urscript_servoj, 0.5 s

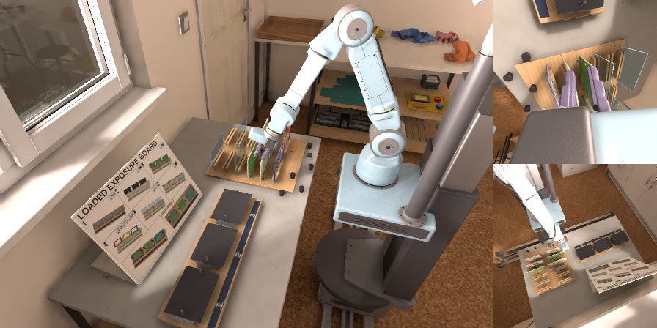R joints -2 22 13 133 13 5 -98, 475 120 912, 34 19 -92, 93 9 36, 18. Torso joints 489. Base. Camera 238 1016 1665, 24 -72 -65, -95 -31 -1
servoj([-0.0417, 0.3838, 0.2300, 2.3157, 0.2247, 0.0817, -1.7189])
rq_move(191)
set_torso([0.489])
set_base([0.000, 0.000, 0.0000])

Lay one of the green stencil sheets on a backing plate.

servoj([-0.1124, 0.4815, -0.0969, 2.1188, -0.0502, 0.6066, -1.8171])
